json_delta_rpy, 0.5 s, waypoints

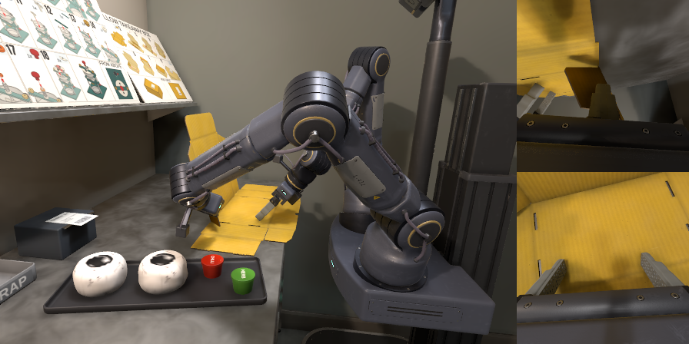R 374 -74 18, 63 -15 -77, -23 -97 0, 110. L 528 66 59, 8 -82 -56, 97 -8 25, 0. Base. Camera 290 839 365, 12 -96 -24, -99 -13 3

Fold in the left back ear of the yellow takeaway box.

{"right": {"position": {"x": 1.1, "y": 1.2, "z": -7.8}, "rotation": {"roll": 0.4, "pitch": 0.8, "yaw": 1.2}}, "left": {"position": {"x": -21.7, "y": -65.4, "z": -4.0}, "rotation": {"roll": 17.0, "pitch": -24.4, "yaw": -9.6}, "grip": 0.01}, "base": {"forward": 0.6, "left": -0.8, "turn_left": 0.0}}
